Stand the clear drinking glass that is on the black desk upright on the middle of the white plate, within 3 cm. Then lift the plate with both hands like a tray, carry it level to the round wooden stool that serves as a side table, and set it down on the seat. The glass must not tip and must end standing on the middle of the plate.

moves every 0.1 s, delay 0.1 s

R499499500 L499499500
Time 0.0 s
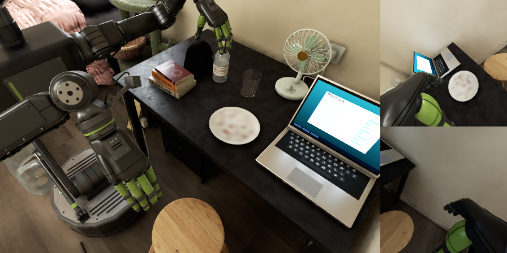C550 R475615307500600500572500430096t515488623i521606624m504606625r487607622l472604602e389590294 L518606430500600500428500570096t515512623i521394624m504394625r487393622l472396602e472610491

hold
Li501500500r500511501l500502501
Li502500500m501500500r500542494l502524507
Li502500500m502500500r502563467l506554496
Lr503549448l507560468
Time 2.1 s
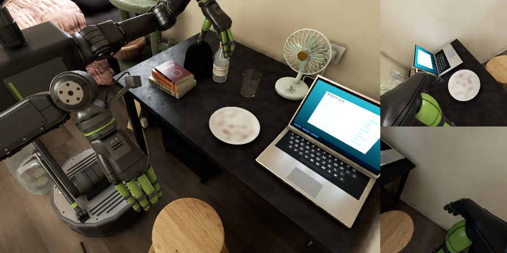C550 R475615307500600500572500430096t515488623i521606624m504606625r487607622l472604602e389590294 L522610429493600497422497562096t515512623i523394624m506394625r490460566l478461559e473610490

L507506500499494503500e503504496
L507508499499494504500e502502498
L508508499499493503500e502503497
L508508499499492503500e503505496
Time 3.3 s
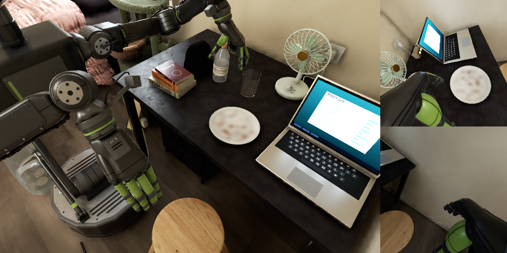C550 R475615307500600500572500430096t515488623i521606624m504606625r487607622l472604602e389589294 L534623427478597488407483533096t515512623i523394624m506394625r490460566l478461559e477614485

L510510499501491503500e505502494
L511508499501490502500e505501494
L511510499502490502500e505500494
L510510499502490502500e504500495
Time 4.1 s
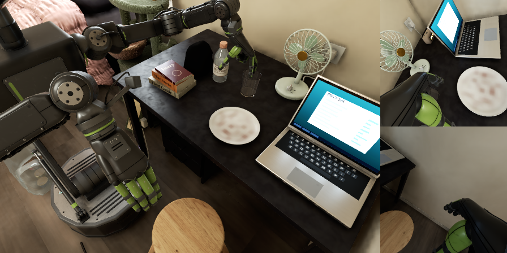C550 R475615307500600500572500430096t515488623i521606624m504606625r487607622l472604602e389590294 L544631426476596486403476506096t515512623i523394624m506394625r490460566l478461559e481613481

L510506504503491500500e504496496
L510505505503491499500e503496497
L510504506503490499500e503496497
Re501500501 L510503507503490498500e502494497
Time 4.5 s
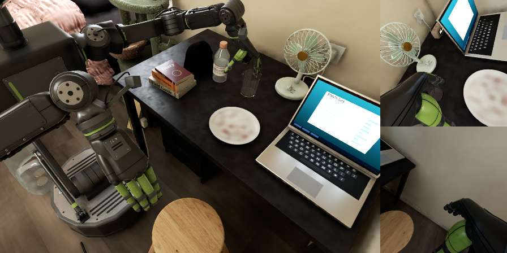C550 R475615307500600500572500430096t515488623i521606624m504606625r487607622l472604602e389590294 L549635427478597487403476491096t515512623i523394624m506394625r490460566l478461559e483611479

L510503508504490498500e502494498
Re500499501 L509502510504490498500e502494497
L509501510503491498500e502495498
Re500499501 L509500512503491497500e501495498
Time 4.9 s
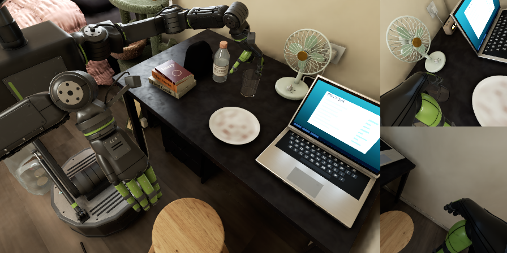C550 R475615307500600500572500430096t515488623i521606624m504606625r487607622l472604602e389589294 L555637431483598489406480473096t515512623i523394624m506394625r490460566l478461559e484608478

L508500512504491497500e501495498
Re500499501 L507499512504491497500e501494499
Re502503501 L507498512503492497500e501494499
L507497513503492497500e499495498
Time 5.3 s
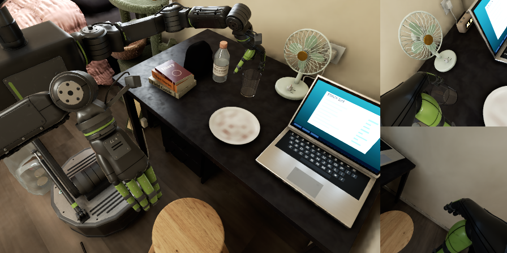C550 R475615307500600500572500430096t515488623i521606624m504606625r487607622l472604602e389589294 L560637436488599492410486460096t515512623i523394624m506394625r490460566l478461559e484606477

L506498513503492497500e500496499
L506497513503493497500e499495499
L505497513503493497500e500495499
L504497512502494497500e500496500
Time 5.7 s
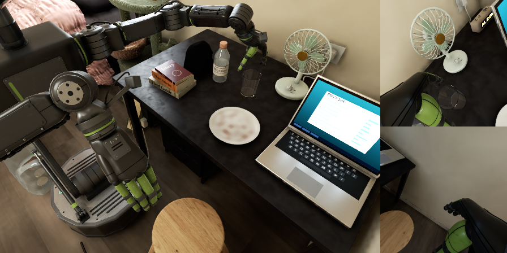C550 R475615307500600500572500430096t515488623i521606624m504606625r487607622l472604602e389590294 L563636443493600495414492449096t515512623i523394624m506394625r490460566l478461559e484604477

L503497511502494498500e500496499
L503497510502495498500e500495499
L502497509502496498500
L502496509502496498500
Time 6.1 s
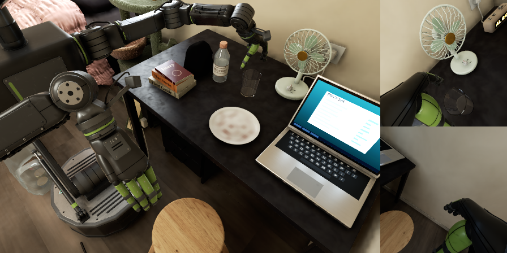C550 R475615307500600500572500430096t515488623i521606624m504606625r487607622l472604602e389590294 L566635447497600498419496442096t515512623i523394624m506394625r490460566l478461559e484602477

L501497508501496498500
L501497506501497498500
L500498505501498499500
L500498503e500497499
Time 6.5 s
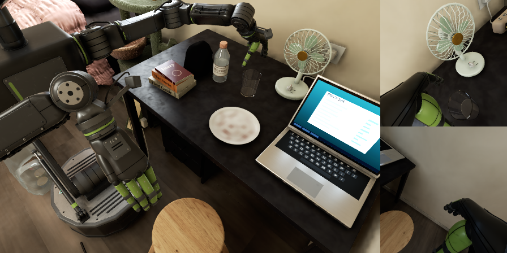C550 R475615307500600500572500430096t515488623i521606624m504606625r487607622l472604602e389590294 L567634451499600500422499437096t515512623i523394624m506394625r490460566l478461559e484602477

L499498502500499499500e500496500
hold
hold
hold
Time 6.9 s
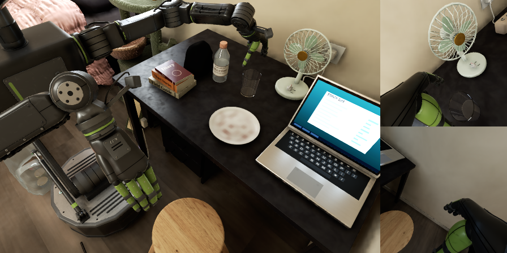C550 R475615307500600500572500430096t515488623i521606624m504606625r487607622l472604602e389590294 L567634452500600500423500436096t515512623i523394624m506394625r490460566l478461559e483601478

hold
hold
L498497500
L497497500
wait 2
L499502500
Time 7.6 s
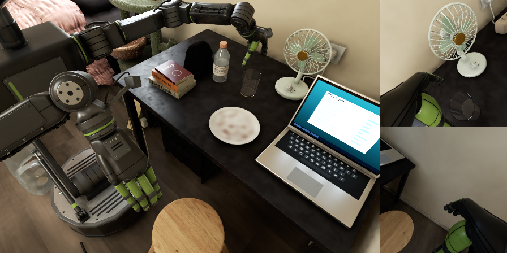C550 R475615307500600500572500430096t515488623i521606624m504606625r487607622l472604602e389590294 L567634452500600500423500436096t515512623i523394624m506394625r490460566l478461559e483601478

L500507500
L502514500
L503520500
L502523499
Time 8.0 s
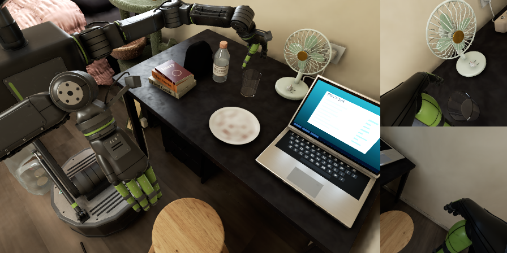C550 R475615307500600500572500430096t515488623i521606624m504606625r487607622l472604602e389590294 L567638452500600500423500436096t515512623i523394624m506394625r490460566l478461559e483602478

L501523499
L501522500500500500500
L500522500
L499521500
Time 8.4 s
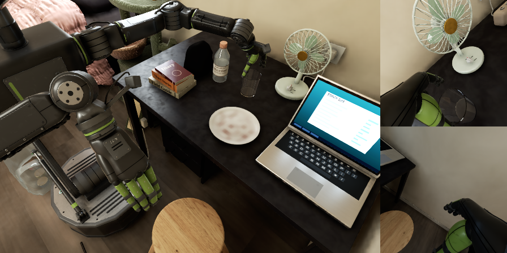C550 R475615307500600500572500430096t515488623i521606624m504606625r487607622l472604602e389590294 L569649451500600500423500436096t515512623i523394624m506394625r490460566l478461559e484603478

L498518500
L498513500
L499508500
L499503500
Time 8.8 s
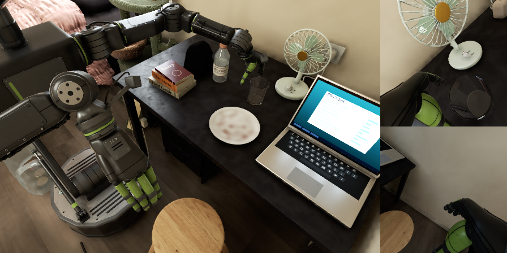C550 R475615307500600500572500430096t515488623i521606624m504606625r487607622l472604602e389590294 L569657451500600500423500436096t515512623i523394624m506394625r490460566l478461559e484605477

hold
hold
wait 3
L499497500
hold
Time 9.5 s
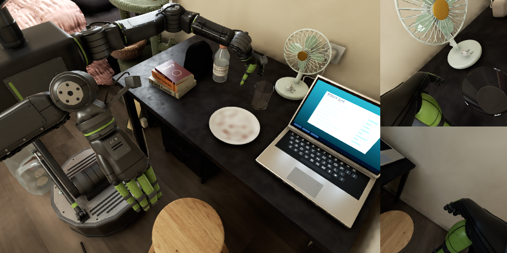C550 R475615307500600500572500430096t515488623i521606624m504606625r487607622l472604602e389590294 L569659451500600500423500436096t515512623i523394624m506394625r490460566l478461559e484605477

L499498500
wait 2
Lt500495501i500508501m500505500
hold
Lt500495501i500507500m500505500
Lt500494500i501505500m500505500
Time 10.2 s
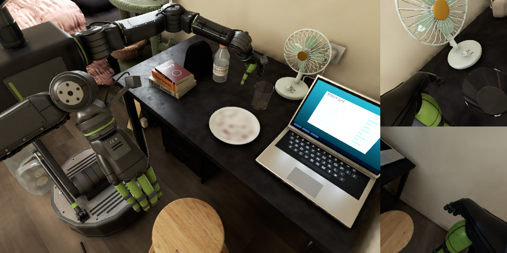C550 R475615307500600500572500430096t515488623i521606624m504606625r487607622l472604602e389590294 L569658451500600500423500436094t515508624i523402625m506398625r490460566l478461559e484605477

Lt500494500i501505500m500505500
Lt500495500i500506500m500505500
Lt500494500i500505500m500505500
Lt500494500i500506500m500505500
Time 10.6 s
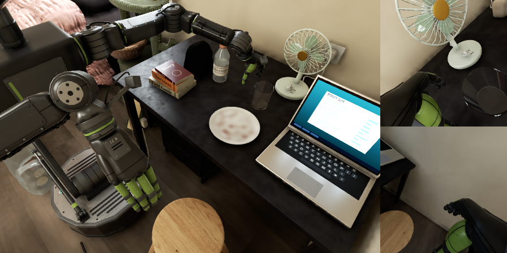C550 R475615307500600500572500430096t515488623i521606624m504606625r487607622l472604602e389590294 L569659451500600500423500436080t515501624i524408625m506404625r490460566l478461559e484605477

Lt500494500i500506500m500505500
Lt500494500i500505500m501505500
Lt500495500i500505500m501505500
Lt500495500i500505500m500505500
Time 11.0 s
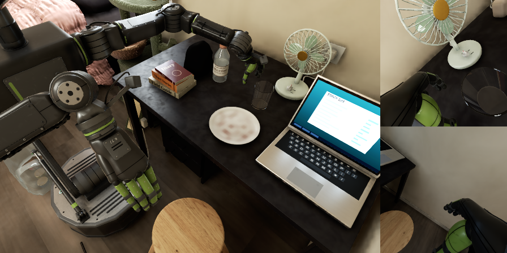C550 R475615307500600500572500430096t515488623i521606624m504606625r487607622l472604602e389590294 L569658451500600500423500436066t515494624i524416625m506410625r490460566l478461559e484605477

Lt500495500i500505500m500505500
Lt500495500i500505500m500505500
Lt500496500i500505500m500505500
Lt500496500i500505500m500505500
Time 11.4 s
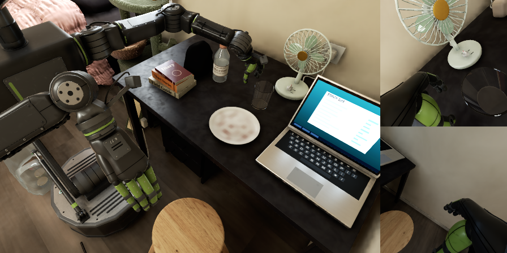C550 R475615307500600500572500430096t515488623i521606624m504606625r487607622l472604602e389590294 L569658451500600500423500436054t515488624i524422625m506417625r490460566l478461559e484605477

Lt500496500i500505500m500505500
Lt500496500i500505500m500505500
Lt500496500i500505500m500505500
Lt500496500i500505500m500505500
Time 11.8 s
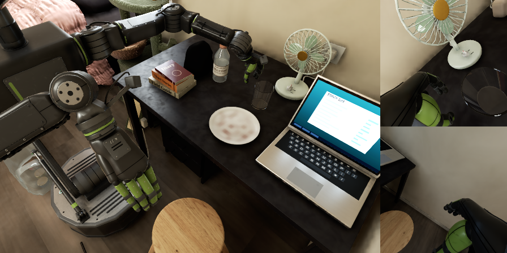C550 R475615307500600500572500430096t515488623i521606624m504606625r487607622l472604602e389590294 L569658451500600500423500436042t515483624i524428625m506423625r490460566l478461559e484605477

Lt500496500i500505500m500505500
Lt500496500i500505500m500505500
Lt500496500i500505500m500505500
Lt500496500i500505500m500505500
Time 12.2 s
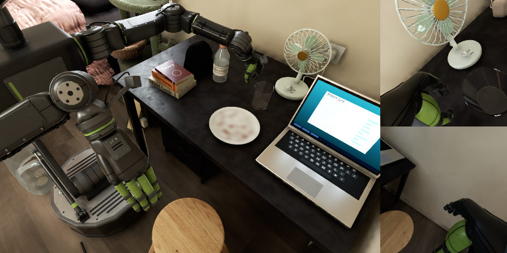C550 R475615307500600500572500430096t515488623i521606624m504606625r487607622l472604602e389590294 L569659451500600500423500436031t515478624i524435625m506430625r490460566l478461559e484605477

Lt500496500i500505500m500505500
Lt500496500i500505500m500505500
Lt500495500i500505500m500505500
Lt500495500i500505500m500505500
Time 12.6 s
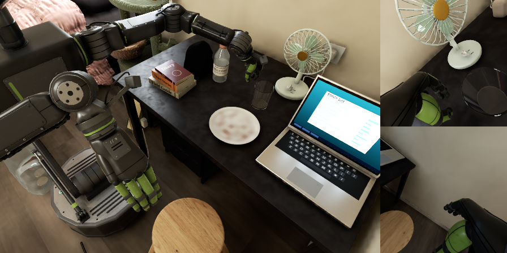C550 R475615307500600500572500430096t515488623i521606624m504606625r487607622l472604602e389590294 L569659451500600500423500436021t515474624i524440625m506435625r490460566l478461559e484605477

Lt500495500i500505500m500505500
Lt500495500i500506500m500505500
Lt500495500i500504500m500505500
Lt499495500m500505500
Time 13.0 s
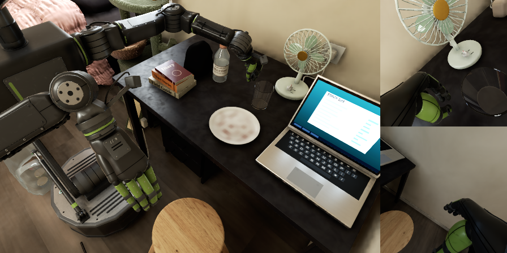C550 R475615307500600500572500430096t515488623i521606624m504606625r487607622l472604602e389590294 L569658451500600500423500436008t516467624i524447626m506442625r490460566l478461559e484605477

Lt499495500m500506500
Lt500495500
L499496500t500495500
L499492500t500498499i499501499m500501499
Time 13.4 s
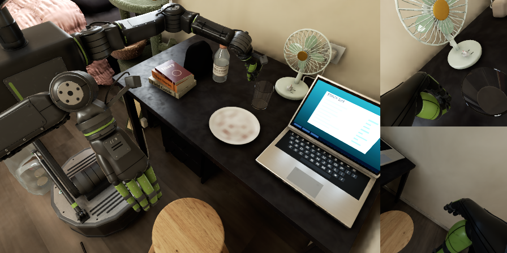C550 R475615307500600500572500430096t515488623i521606624m504606625r487607622l472604602e389590294 L569658451500600500423500436000t515461625i524450626m506449626r490460566l478461559e484605477

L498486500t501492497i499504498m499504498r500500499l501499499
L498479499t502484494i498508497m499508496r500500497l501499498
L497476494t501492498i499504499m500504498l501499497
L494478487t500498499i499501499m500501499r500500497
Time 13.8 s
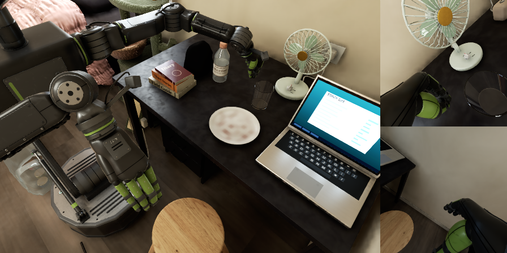C550 R475615307500600500572500430096t515488623i521606624m504606625r487607622l472604602e389590294 L569653451500600500423500436000t515458624i524451625m506451625r490460565l479461558e484604478

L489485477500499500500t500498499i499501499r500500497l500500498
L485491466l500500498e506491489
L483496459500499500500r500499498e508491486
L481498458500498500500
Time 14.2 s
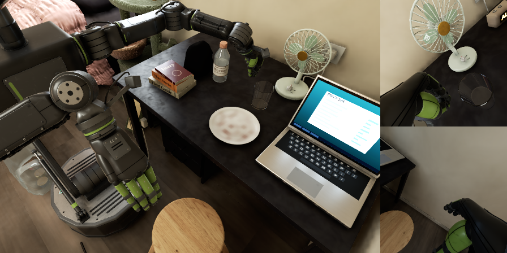C550 R475615307500600500572500430096t515488623i521606624m504606625r487607622l472604602e389590294 L565647441500600500423500436000t515459624i523450625m506450625r490460561l479460555e485602475

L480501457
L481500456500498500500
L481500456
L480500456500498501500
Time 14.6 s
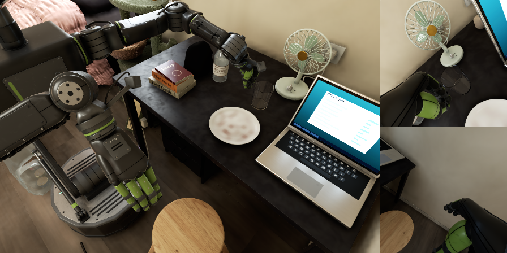C550 R475615307500600500572500430096t515488623i521606624m504606625r487607622l472604602e389590294 L557647422501600500425500434000t515459624i523450625m506450625r490459560l479460555e489599467

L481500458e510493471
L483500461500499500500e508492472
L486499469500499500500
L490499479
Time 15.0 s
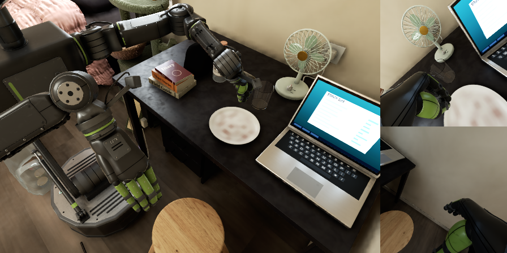C550 R475615307500600500572500430096t515488623i521606624m504606625r487607622l472604602e389590294 L549648404500600500427500432000t515459624i523450625m506450625r490459560l479460555e494597455

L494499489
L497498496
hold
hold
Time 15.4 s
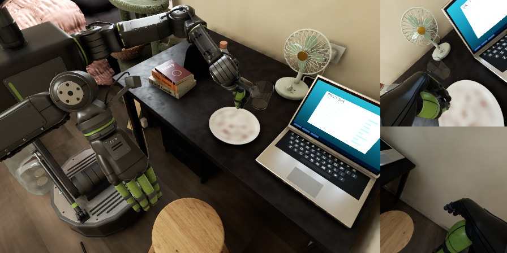C550 R475615307500600500572500430096t515488623i521606624m504606625r487607622l472604602e389590294 L547648398500600501427500431000t515459624i523450625m506450625r490459560l479460555e495596450

Lt500502501i501497501m501496501r500500501l500500501
Lt500519503i503479504m501478504r500500502l500500502
Lt499537503i503457503m501458504r500502503l500501504
Lt501542500i500457499m499452499r500502503l500501504
Lt501532496i498474497r500500502
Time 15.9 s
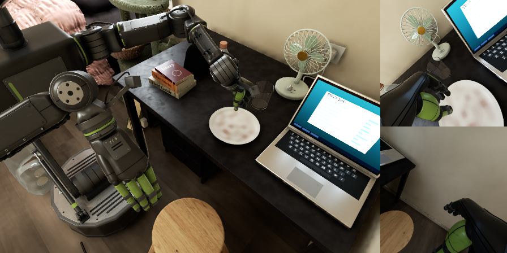C550 R475615307500600500572500430096t515488623i521606624m504606625r487607622l472604602e389590294 L547648398500600500427500432035t515477627i527427629m507427629r490460562l479461557e495596450

Lt501520496i497484496m499484496r500500502
Lt500510497
Lr500499502
hold
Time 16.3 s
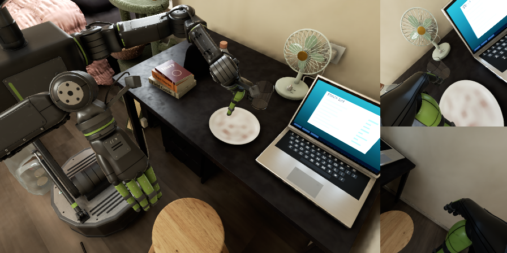C550 R475615307500600500572500430096t515488623i521606624m504606625r487607622l472604602e389590294 L547648398500600500427500432096t516511623i524396625m506394625r491461565l478461559e495596450

L500497501
L504494505
L509489510
L515483517
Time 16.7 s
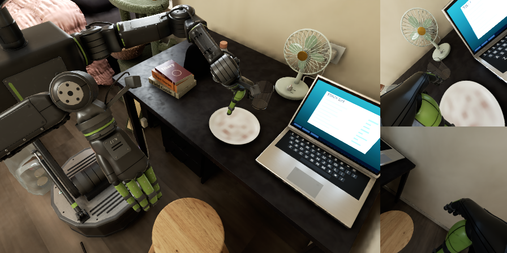C550 R475615307500600500572500430096t515488623i521606624m504606625r487607622l472604602e389590294 L547647398500600501427500432096t515512623i524395624m506394625r491460566l478461559e495596451

L521481524
L526485530
L529491533e498497507
L532496536
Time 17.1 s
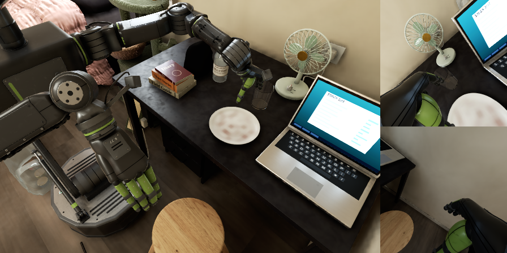C550 R475615307500600500572500430096t515488623i521606624m504606625r487607622l472604602e389590294 L557640409499600500427500432096t515512623i524395624m506394625r491459567l478461559e494595454

L533498536
L532500535
L527499531
L519499523
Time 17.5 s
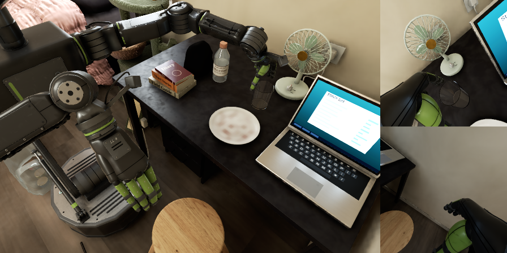C550 R475615307500600500572500430096t515488623i521606624m504606625r487607622l472604602e389590294 L572640424499600500427499432096t515512623i524395624m506394625r491459567l478461560e493596456

L511499513
L504499505
hold
hold
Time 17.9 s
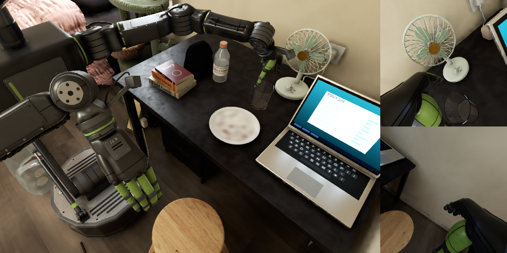C550 R475615307500600500572500430096t515488623i521606624m504606625r487607622l472604602e389590294 L578640431499600500427499432096t515512623i524395624m506394625r491459567l478461560e494596455

hold
hold
hold
L498499500
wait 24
L498502500
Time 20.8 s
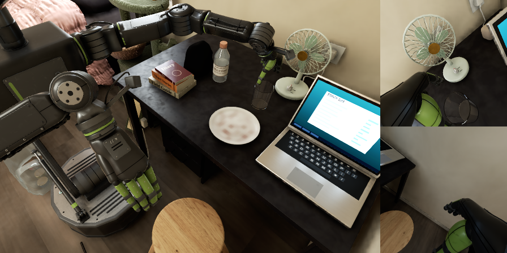C550 R475615307500600500572500430096t515488623i521606624m504606625r487607622l472604602e389590294 L578640431499600500427500432096t515512623i524395624m506394625r491459567l478461560e494597455

L498507500
L499513501
L499518501
L499521501
